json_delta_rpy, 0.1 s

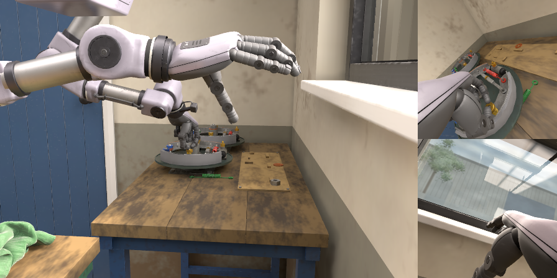R 381 -256 310, 70 26 -67, 71 -17 68, 96, tips 15 -12 123, 26 105 124, 5 106 125, -16 106 122, -40 102 103. L 174 349 83, 0 0 -100, -30 -95 0, 0, tips 16 -36 108, 22 -57 110, 5 -44 74, -11 -40 66, -27 -38 60. Base. Camera 367 -834 346, -11 98 -19, 99 11 0

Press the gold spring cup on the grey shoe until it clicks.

{"left": {"grip": 0.01}}
